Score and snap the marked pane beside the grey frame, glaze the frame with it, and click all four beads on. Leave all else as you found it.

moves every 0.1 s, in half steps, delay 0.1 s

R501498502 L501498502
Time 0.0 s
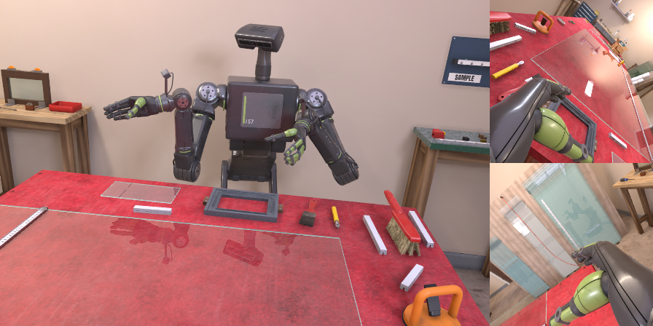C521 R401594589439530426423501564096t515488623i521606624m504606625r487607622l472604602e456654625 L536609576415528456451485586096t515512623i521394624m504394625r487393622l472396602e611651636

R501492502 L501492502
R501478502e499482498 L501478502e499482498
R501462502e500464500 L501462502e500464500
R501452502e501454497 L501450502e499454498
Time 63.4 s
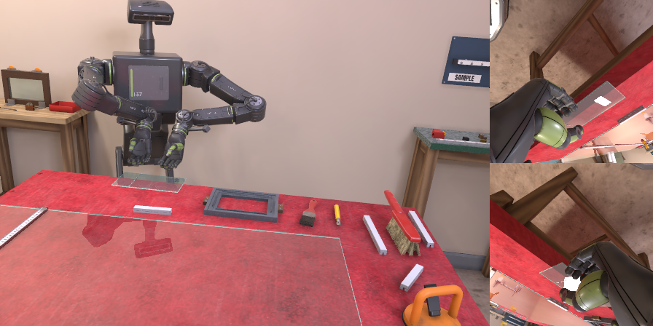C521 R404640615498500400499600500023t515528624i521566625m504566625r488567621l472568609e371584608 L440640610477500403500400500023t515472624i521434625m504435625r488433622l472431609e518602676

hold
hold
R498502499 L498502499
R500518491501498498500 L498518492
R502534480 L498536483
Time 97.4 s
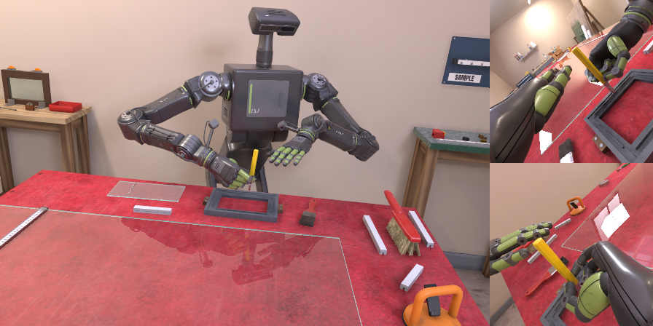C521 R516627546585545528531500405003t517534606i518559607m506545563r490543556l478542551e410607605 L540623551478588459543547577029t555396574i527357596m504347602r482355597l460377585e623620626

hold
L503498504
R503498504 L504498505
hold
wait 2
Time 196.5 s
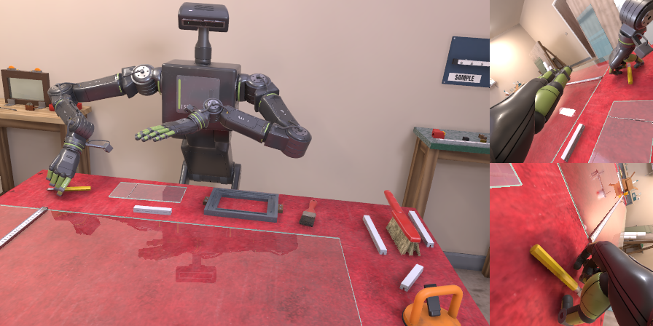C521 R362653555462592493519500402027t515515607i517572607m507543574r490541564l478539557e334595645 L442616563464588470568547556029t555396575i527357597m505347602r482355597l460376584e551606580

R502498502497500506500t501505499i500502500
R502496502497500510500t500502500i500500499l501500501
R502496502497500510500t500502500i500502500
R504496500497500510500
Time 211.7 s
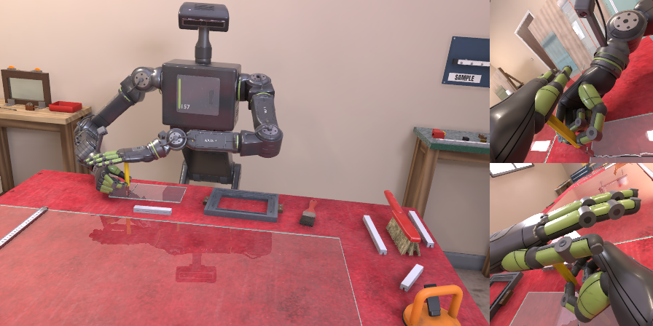C521 R419641552591539489489497401003t518533606i519558607m506545563r490543556l478541551e353631653 L410635551456589484584546528029t555396575i527357597m505347602r482355597l460376584e527605574

R500498516 L504524517
R501498514 L505524515
R501498508 L503524508
R500498502
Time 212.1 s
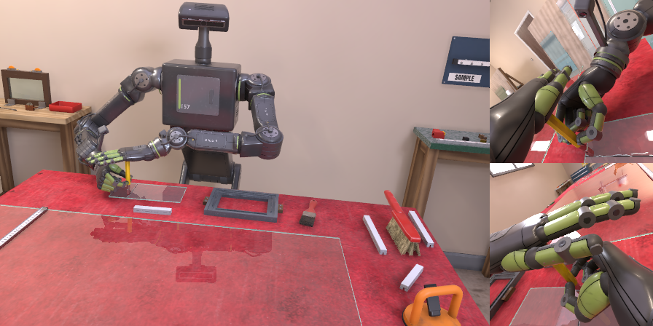C521 R419641555591540489489497401003t518533606i519558607m506545563r490543556l478541551e352630655 L410635554456589484584546528029t555396575i527357597m505347602r482355597l460376584e528607574

L504524500502500502500
hold
hold
R499498506 L503526506
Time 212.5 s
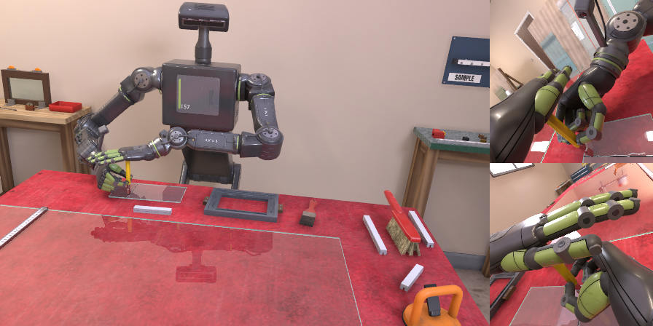C521 R419641555591540489489497401003t518533606i519558607m506545563r490543556l478541551e352630655 L410635555456588485584547527029t555396575i527357597m505347602r482355597l460376584e528607574

R501498514 L505524515
R502498520 L504524518
R502498518 L504524517
R501498510 L505524511
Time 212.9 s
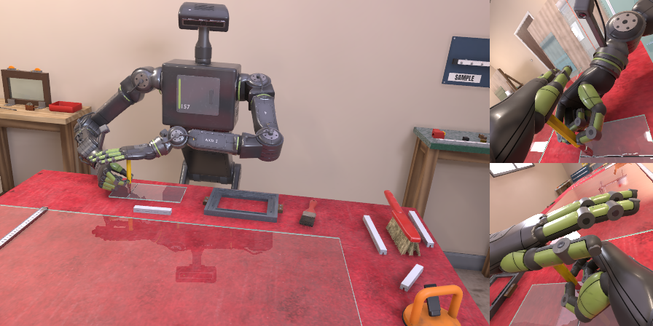C521 R419641558591540489489497401003t518533606i519558607m506545563r490543556l478541551e351629658 L410635558456588485584547527029t555396575i527357597m505347602r482355597l460376584e528609575

hold
R500498500
hold
L504524498
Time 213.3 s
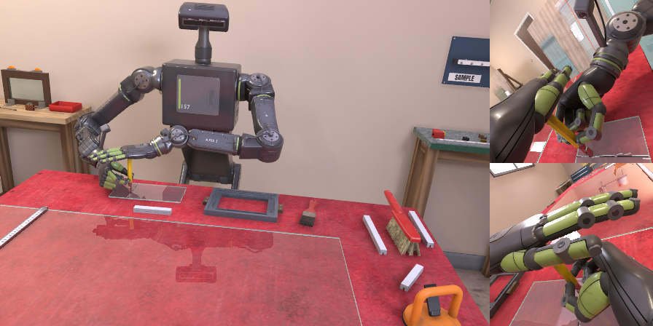C521 R419641559591540489489497401003t518533606i519558607m506545563r490543556l478541551e351629659 L410635559456588485584547527029t555396575i527357597m505347602r482355597l460376584e528610576

R502498504 L504524504
R501498510 L505524511
R500500516 L504524517
R502500520 L504524517
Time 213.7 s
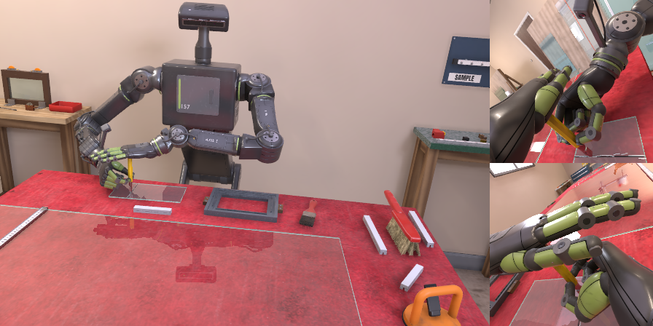C521 R419641561591539489489497401003t518533606i519558607m506545563r490543556l478541551e350628661 L410635561456588485584547527029t555396575i527357597m505347602r482355597l460376584e528611576

R502500518 L504524517
R501500514 L505524513
L503524506
hold
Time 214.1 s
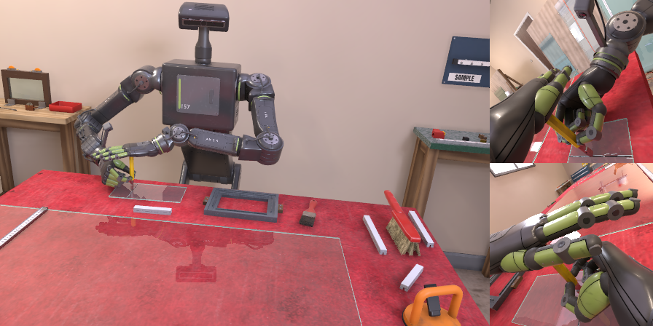C521 R419642564591540489489497401003t518533606i519558607m506545563r490543556l478541551e349627664 L410635564456588484584547527029t555396575i527357597m505347602r482355597l460376584e528613577

hold
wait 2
R502498504 L504524504
R501498510 L505524511
R502498516 L505524515
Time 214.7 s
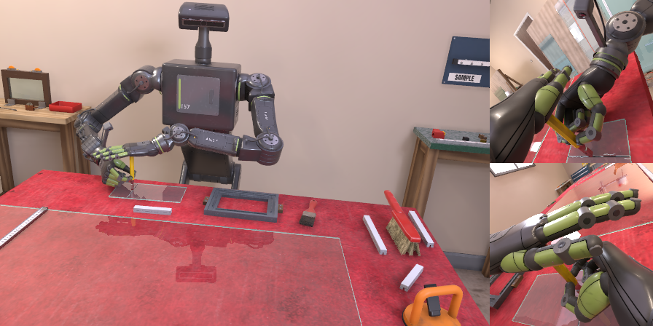C521 R419641565591540489489497401003t518533606i519558607m506545563r490543556l478541551e349627664 L410635565456588485584547527029t555396575i527357597m505347602r482355597l460376584e528613577

R502498518 L504524517
R502498518 L504524517
R501500514 L505524513
R501498506 L503524506
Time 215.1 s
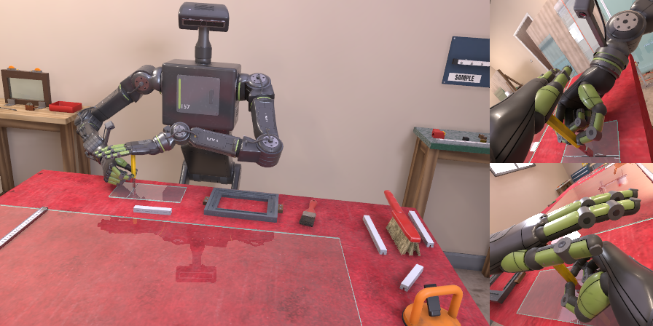C521 R420642569591540489489497401003t518533606i519558607m506545563r490543556l478541551e348625668 L411635569456588484584547527029t555396575i527357597m505347602r482355597l460376584e528615579

L504524500
hold
hold
R502498504 L504524502
R501498510 L503524508
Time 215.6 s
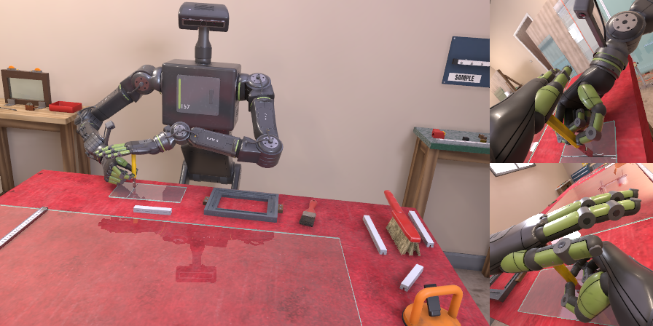C521 R420642570591540489489497401003t518533606i519558607m506545563r490543556l478541551e348625668 L411635570456588485584547527029t555396575i527357597m505347602r482355597l460376584e528616579

R501498514 L505524515
R500498516 L504524517
R500498516 L505524515
R501500512 L503524510
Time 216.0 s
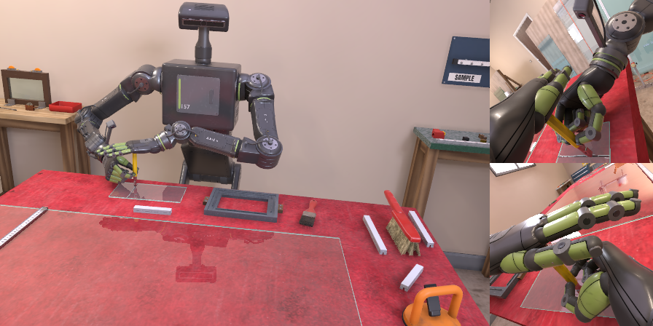C521 R420642573591540489489497401003t517533606i519558607m506545563r490543556l478541551e347623671 L411636573456588484584547527029t555396575i527357597m505347602r482355597l460376584e528617580

L504524504
R502498502
hold
hold
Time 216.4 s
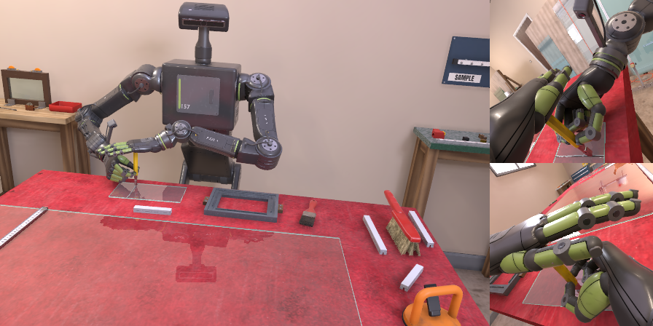C521 R420642575591540489489497401003t518533606i519558607m506545563r490543556l478541551e347622672 L411636574456588484584547527029t555396575i527357597m505347602r482355597l460376584e528618580

L502524498
R500500500 L504520498
L504508498
R500498500 L502494498
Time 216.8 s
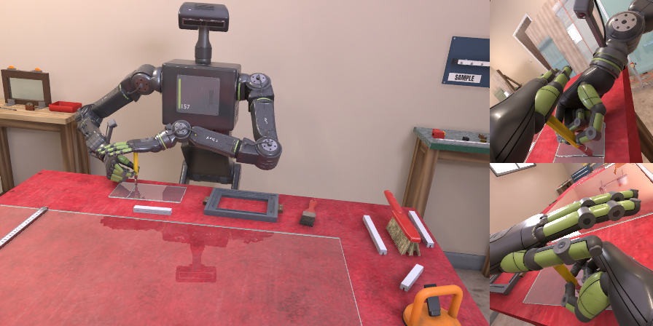C521 R420642575591540489489497401003t518533606i519558607m506545563r490543556l478541551e347622672 L411635575457589485584546528029t555396575i527357597m505347602r482355597l460376584e528618580

R500492500 L500482498
R502482500 L500470500e501484490
R504474500 L502456500
R502474500 L504450500
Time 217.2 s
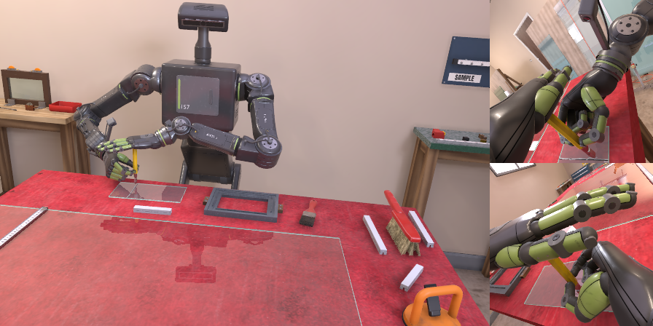C521 R420639574591540489489497401003t518533606i519558607m506545563r490543556l478541551e346621672 L411630574456589485584547528029t555396575i527357597m505347602r482355597l460376584e528614578

R502482502 L502464502
hold
hold
L502498500
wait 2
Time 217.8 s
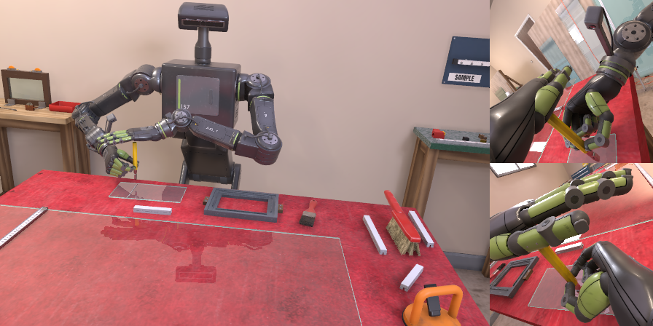C521 R420637575591540489489497401003t518533606i519558607m506545563r490543556l478541551e345620672 L411626574456588485584547528029t555396575i527357597m505347602r482355597l460376584e527612577

R502498500 L502498500
R502500498t501510496
L502498500
hold
L502498500
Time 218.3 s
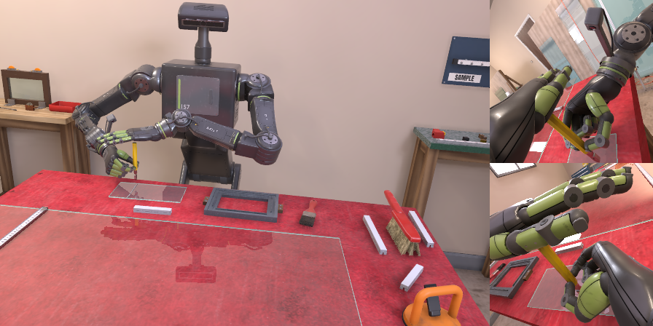C521 R420637574591540489489497401003t518533606i519558607m506545563r490543556l478541551e345620671 L411626574456588485584547528029t555396575i527357597m505347602r482355597l460376584e527612577

hold
L502492500
L502482500
R502496502 L502472502
R502492502 L502470502
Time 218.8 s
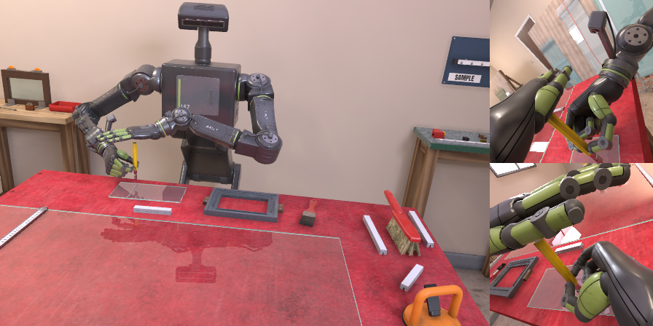C521 R420637574591540489489497401003t518533606i519558607m506545563r490543556l478541551e345620671 L411623574456588485584547528029t555396575i527357597m505347602r482355597l460376584e527611576

R509486493498498504500 L514476499502498500500
R520480480493492513500 L537486494504494500500
R532474465488486523500 L563492488510490499500
R543470450483480532500 L588494484514486497500
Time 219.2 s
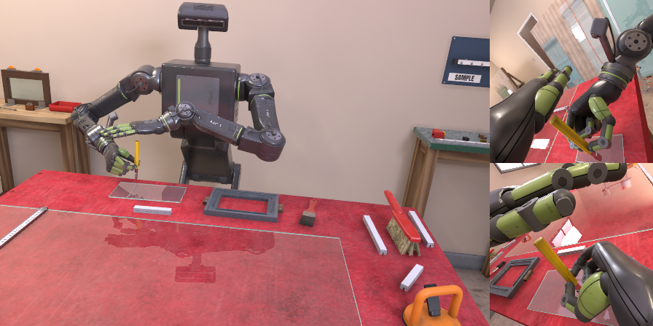C521 R423634570588548492495492400003t518533606i519558607m506545563r490543556l478541551e345622664 L418619572457589487583545533029t555396575i527357597m505347602r482355597l460376584e533608576

R550470443480478536500 L600494482516482498500e591482519
R550474441480478538500 L602494482518482498500
R550476443478478538500 L602492482518484500500
R550478445478476538500 L602492482516484498500
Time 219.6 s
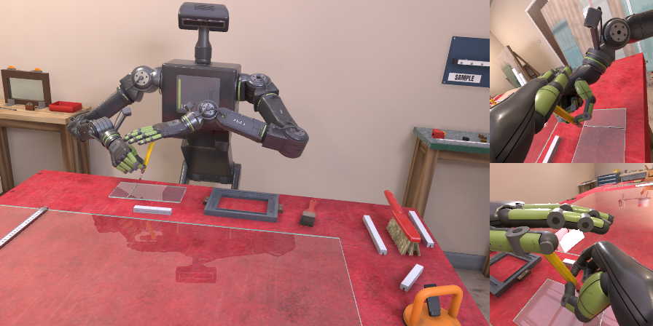C521 R431630559574567497513481403003t518533606i519558607m506545563r490543556l478541551e349626646 L437618568459591492579540547029t555396575i527357597m505347602r482355597l460376584e548605579

R550484445478476540500 L602492482516482498500
R550486445478478540500 L602492482516482498500
R549490447478478538500 L602494484518484498500
R549494447478478538500 L600494484518484498500
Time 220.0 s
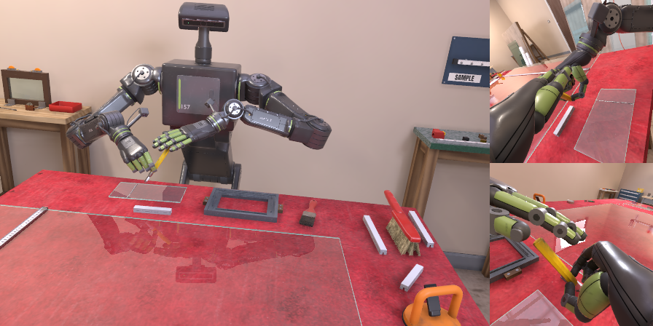C521 R442628544549587497540474412003t518533606i519558607m506545563r490543556l478541551e361623617 L462617563461592499571531563029t555396575i527357597m505347602r482355597l460376584e572598592

R549498447478478538500 L600494482516482498500
R549500447478478538500 L600494482516482498500
R549502447478478538500 L600494482518484498500
R547506446478478536500 L600492482518484498500
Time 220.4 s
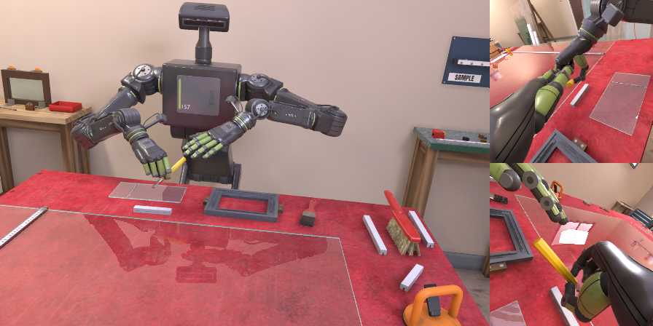C521 R451629531523597489562477424003t518533606i519558607m506545563r490543556l478541551e373616601 L485616558462592506562521575029t555396575i527357597m505347602r482355597l460376584e586590607

R547510446478478536500 L600492482516482498500
R547514448478478538500 L598494483516482498500
R547518448478478538500 L598494483516482498500
R545522448478478538500 L598492481516484498500
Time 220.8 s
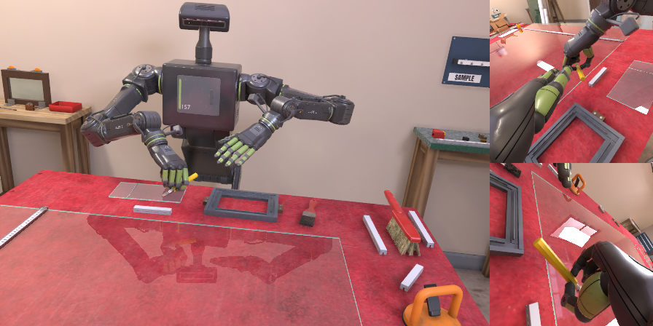C521 R461633518497597477579488439003t518533606i519558607m506545563r490543556l478541551e387609589 L507615554462592513552510585029t555396575i527357597m505347602r482355597l460376584e593584619

R541524454481480532500 L588494484516486498500
R532522465483482527500 L569494489512488497500
R518516478488488517500 L545496492508492499500
hold
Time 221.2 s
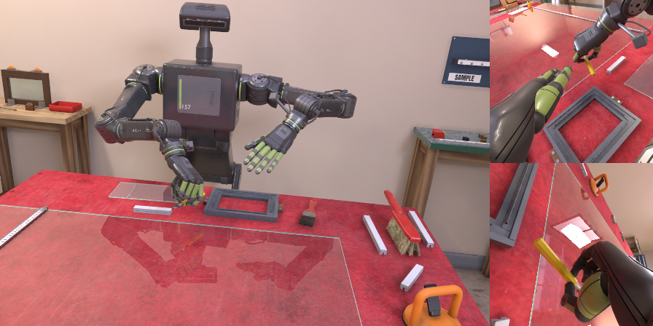C521 R467638509481592466587500451003t518533606i519558607m506545563r490543556l478541551e399604585 L523614550462591518544501590029t555396575i527357597m505347602r482355597l460376584e595581625

L500496502
hold
R500498502 L498498502
R500498502
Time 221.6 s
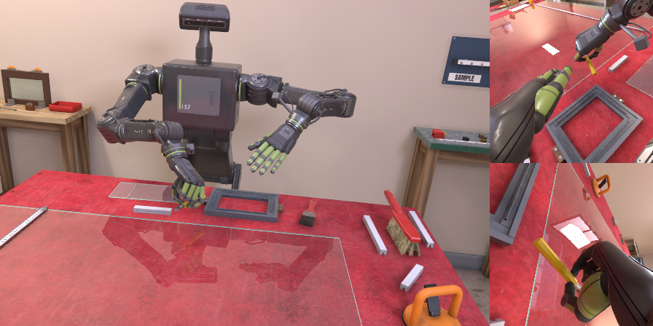C521 R467638509481592465587499451003t518533606i519558607m506545563r490543556l478541551e399604585 L523614550462591518544501590029t555396575i527357597m505347602r482355597l460376584e595581625

B500503502
B499510510
B498520520
B497531530
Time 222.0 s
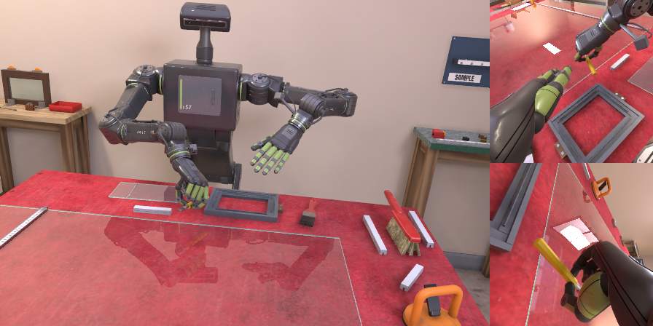C521 R472638509482592465588499453003t518533606i519558607m506545563r490543556l478541551e402604584 L527614551462591518542500591029t555396575i527357597m505347602r482355597l460376584e597581627

B497540539
B496547546
B494552551
B494554553
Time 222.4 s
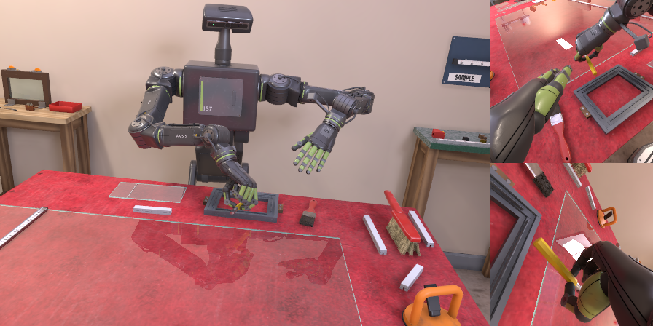C521 R510638511486592463593499464003t518533606i519558607m506545563r490543556l478541551e427604577 L559614560460591513531500595029t555396575i527357597m505347602r482355597l460376584e617581642

B494554553
B494552551
B494548547
B496541541
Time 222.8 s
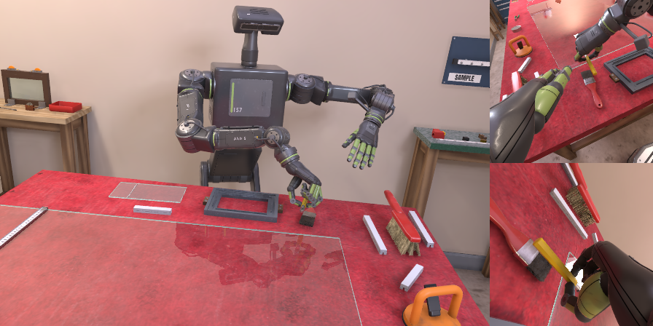C521 R562638523493592461598500481003t518533606i519558607m506545563r490543556l478541551e473604573 L602614579458590505514501599029t555396575i527357597m505347602r482355597l460376584e647581673

B497533533
L494496499501500498500 B498524524
B499513513
hold
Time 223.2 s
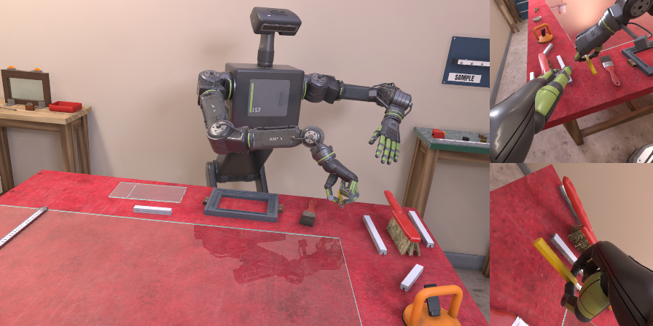C521 R583638530496592460599500488003t518533606i519558607m506545563r490543556l478541551e489604574 L619614590458591502506500600029t555396575i527357597m505347602r482355597l460376584e656581685

hold
R496518500507500499500 B500500500
R503538504512500499500
R507548504512498499500
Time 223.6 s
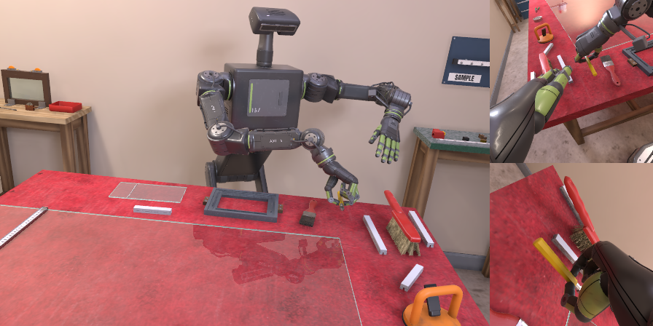C521 R583642530496593465599500488003t518533606i519558607m506545563r490543556l478541551e491606575 L618614590458591502506500600029t555396575i527357597m505347602r482355597l460376584e657581687

R503548504512498499500
R496540500
R496528500
R497518501
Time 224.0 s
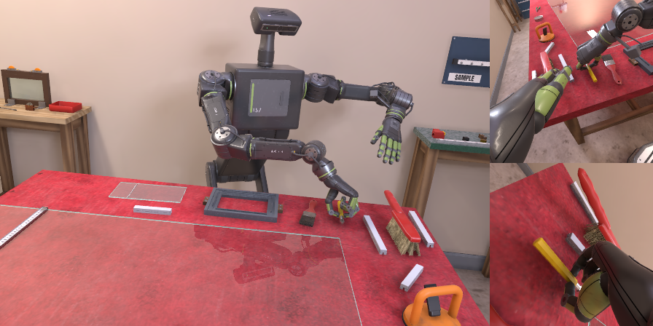C521 R583651531497595470599500489003t518533606i519558607m506545563r490543556l478541551e493609576 L619614590458591502506500600029t555396575i527357597m505347602r482355597l460376584e657581687

R499512502
hold
hold
R497498501
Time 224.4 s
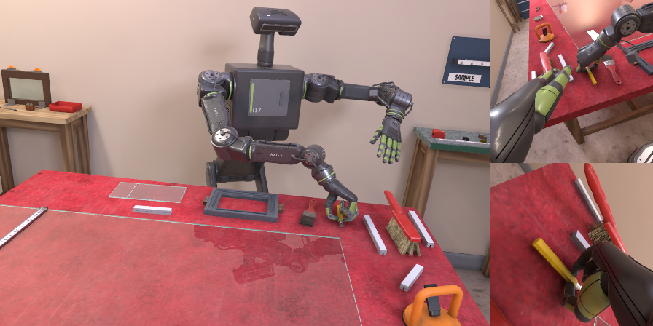C521 R584653531497595469599500489003t518533606i519558607m506545563r490543556l478541551e493610577 L619614590458591502506500600029t555396575i527357597m505347602r482355597l460376584e657581687

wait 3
R495498502
hold
R495498502
hold
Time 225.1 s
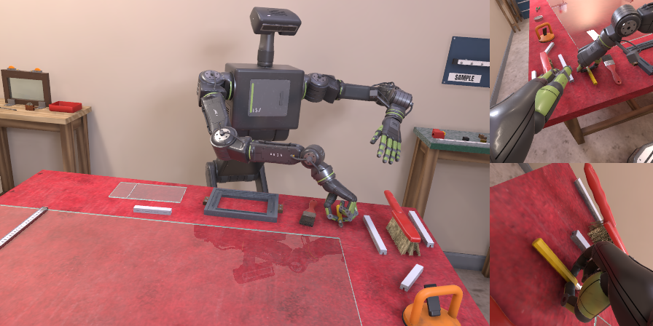C521 R583653531497595469599500489003t518533606i519558607m506545563r490543556l478541551e493610577 L619614590458591502506500600029t555396575i527357597m505347602r482355597l460376584e657581687

hold
hold
Rt501505498i501495497
Rt501500500i500499500
Rt500498500i500502500
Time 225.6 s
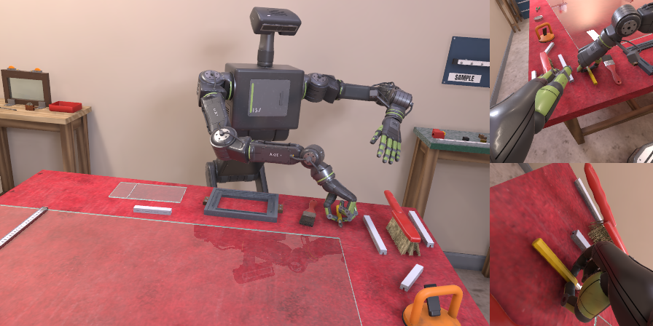C521 R583653531497595469599500489003t518533606i519558607m506545563r490543556l478541551e492610577 L619614590458591502506500600029t555396575i527357597m505347602r482355597l460376584e657581687

Rt500495501i500504500
Rt499492500i499509500m500499503r500499502l500499501
Ri499509500m500499507r500498504l500499504
Ri499505500m500498507r500499503l500499503
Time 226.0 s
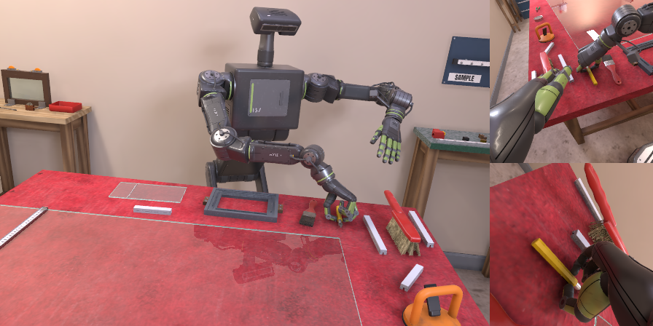C521 R583653531497595470599500489013t518527607i518565608m506544565r490542557l478541552e492610577 L619614590458591502506500600029t555396575i527357597m505347602r482355597l460376584e657581687

Rt499500500m500500506r500499507l501499505
Rm500500505r500499505l500500503
Rr500499505l500500503
Rl500500502
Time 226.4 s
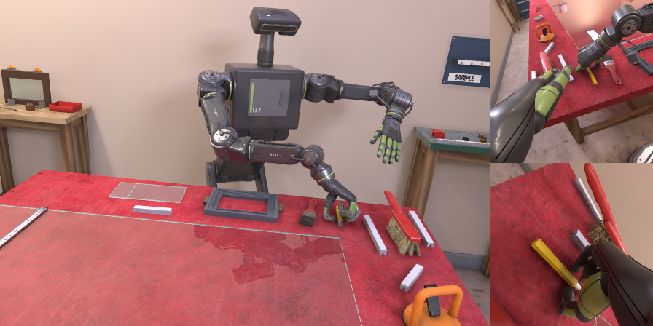C521 R583653531497595470599500489015t517526607i517568608m506544573r490540564l478540557e492610577 L619614590458591502506500600029t555396575i527357597m505347602r482355597l460376584e657581687

hold
R497486501
R497466501
R492446498t499489502i498512502
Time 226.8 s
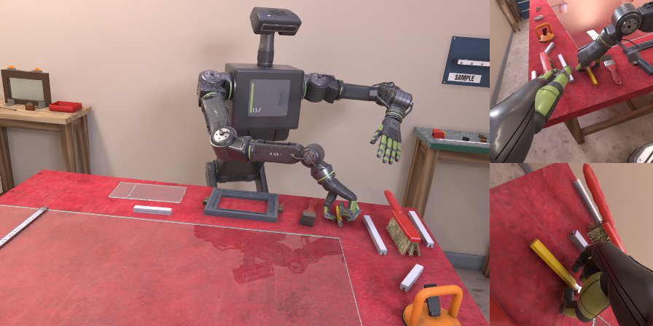C521 R583650531497595469599500489015t517526607i517568608m506544574r490540566l478540559e492609577 L619614590458591502506500600029t555396575i527357597m505347602r482355597l460376584e657581687

R481434490496500500500t499484510i498520515
R460440476491500500500t499478516i498531517
R439462461486500501500t500477514
R426480451481500501500t500482507
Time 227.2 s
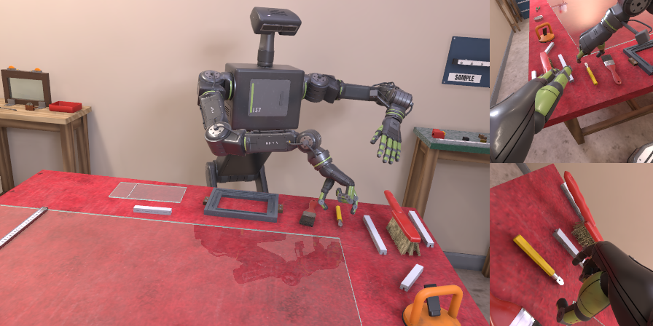C521 R577640527497594465599499489049t516506621i514597625m506544574r490540566l478540559e488606574 L619614590458591502506500600029t555396575i527357597m505347602r482355597l460376584e657581687

R424484452479498500500t499491502
R424484452481498501500t499497500e434492492
R423484449480500503500
R431486456481500501500
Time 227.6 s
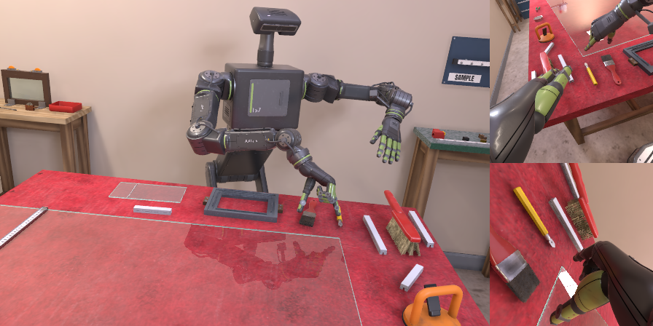C521 R558636514495586449599500490065t515493624i515601625m506544574r490540566l478540559e471604572 L619614590458591502506500600029t555396575i527357597m505347602r482355597l460376584e657581687

R445490466486500501500
R464492478490500502500
R482494491
hold
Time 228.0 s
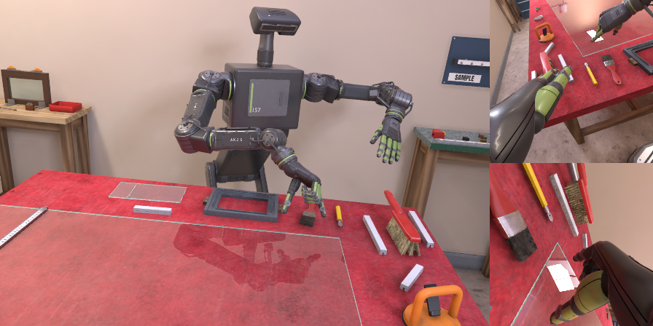C521 R550634509495582443600500490065t515492624i515601625m506544574r490540566l478540559e464604573 L619614590458591502506500600029t555396575i527357597m505347602r482355597l460376584e657581687

hold
hold
B498497500
B493490500
B488483500
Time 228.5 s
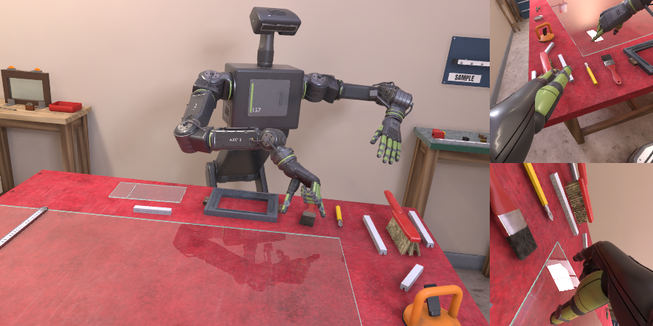C521 R549634509494582443600500490065t515492624i515601625m506544574r490540566l478540559e462604573 L618614590458591502506500600029t555396575i527357597m505347602r482355597l460376584e655581688

B484476501
B480469501
B476463501
B472458500
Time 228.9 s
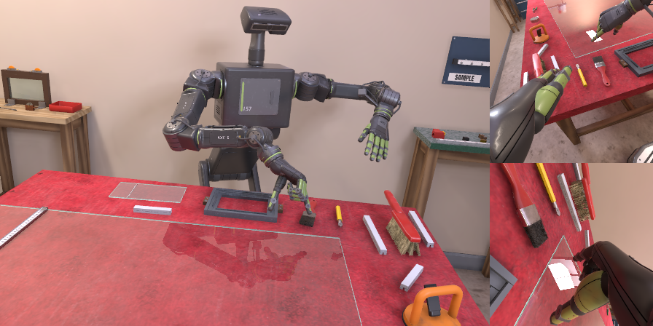C521 R536634513494582443600500490065t515492624i515601625m506544574r490540566l478540559e447604577 L605614595458591502506500600029t555396575i527357597m505347602r482355597l460376584e640581692

B469454500
B467450501
B464446501
B462444501
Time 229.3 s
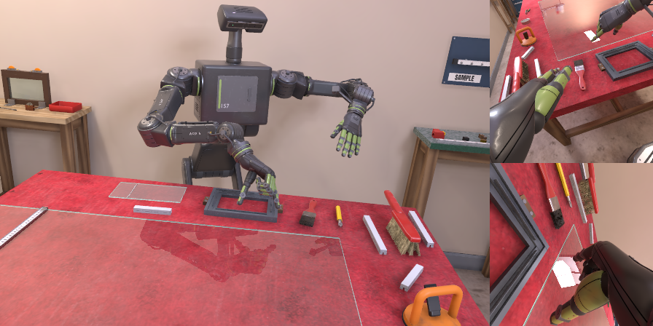C521 R513634521495582443600500491065t515492624i515601625m506544574r490540566l478540559e423604585 L581614602458591502505500600029t555396575i527357597m505347602r482355597l460376584e615581700

B462442500
B462441501
B461442501
B461443501
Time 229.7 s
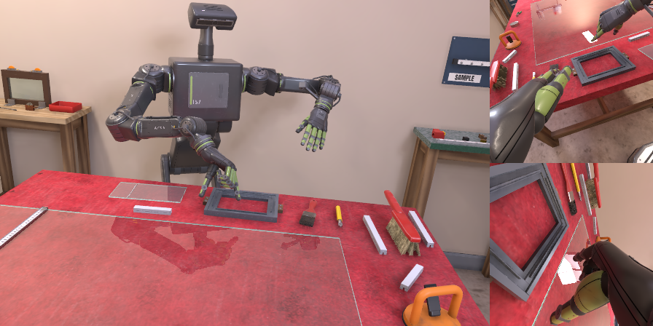C521 R484634529495582443600500491065t515492624i515601625m506544574r490540566l478540559e394604593 L552614611458591502505500600029t555396575i527357597m505347602r482355597l460376584e586581709

B463445500
B465447501
B468451501
B471455501
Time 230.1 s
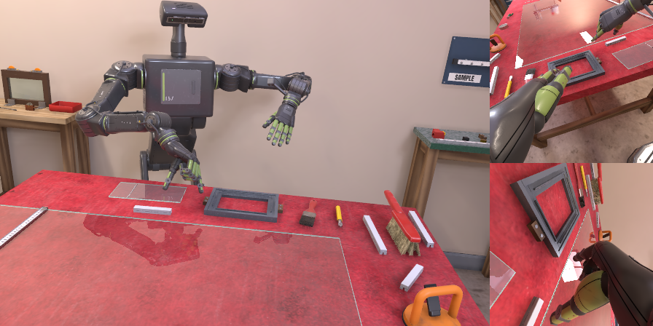C521 R456634538495582443600500491065t515492624i515601625m506544574r490540566l478540559e368604601 L525614619458591502505500600029t555396575i527357597m505347602r482355597l460376584e559581717

B474460500
B477466500
B481472500
B485478501
